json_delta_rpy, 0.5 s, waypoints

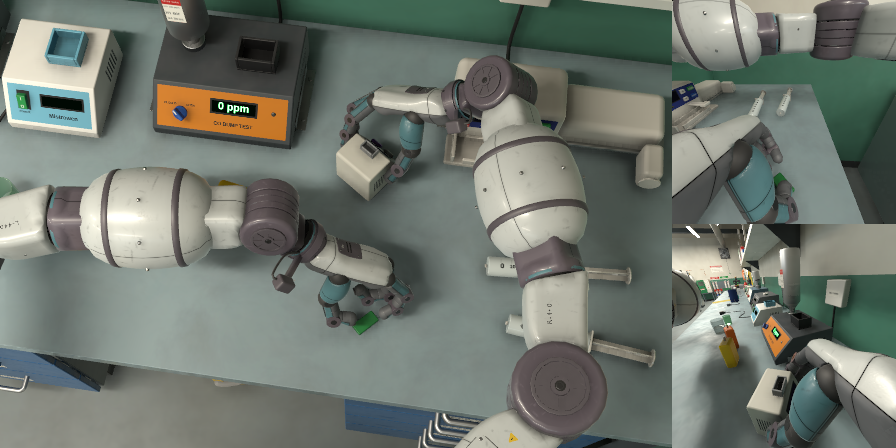R 853 -230 58, -47 33 -81, 58 82 0, 70, tips 22 13 153, 29 103 155, 6 103 154. L 588 -260 29, -46 -16 -87, -34 94 0, 18, tips 24 -32 133, 25 -86 135, 8 -54 93. Camera 267 -279 1312, 34 7 -94, 15 -99 -2

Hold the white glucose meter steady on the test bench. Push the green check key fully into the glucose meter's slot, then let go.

{"right": {"position": {"x": 0.1, "y": 0.2, "z": -0.2}, "grip": 0.47, "thumb": {"thumb_x": 0.6, "thumb_y": 14.9, "thumb_z": -1.0}, "index": {"index_x": 0.4, "index_y": -9.7, "index_z": -1.0}, "middle": {"middle_x": 0.8, "middle_y": -5.1, "middle_z": -0.1}}, "left": {"position": {"x": 1.4, "y": -2.2, "z": -2.0}, "rotation": {"roll": -0.2, "pitch": 0.2, "yaw": -22.2}, "thumb": {"thumb_x": -0.1, "thumb_y": -0.4, "thumb_z": -0.1}, "index": {"index_x": 0.0, "index_y": 0.0, "index_z": -0.1}, "middle": {"middle_x": 0.0, "middle_y": 0.0, "middle_z": 0.1}}}
